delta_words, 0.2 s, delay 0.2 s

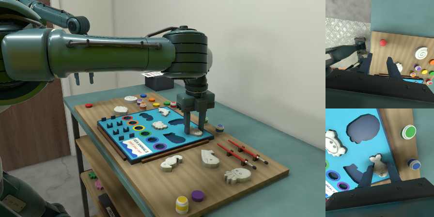R 104 386 781, 0 100 0, 93 0 37, 39. L -301 296 1008, 0 100 0, 91 0 41, 41. Base. Camera 431, 0 38 93, 100 -1 0

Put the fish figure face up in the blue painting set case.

R right 0 open 15 L right 0 B500500500
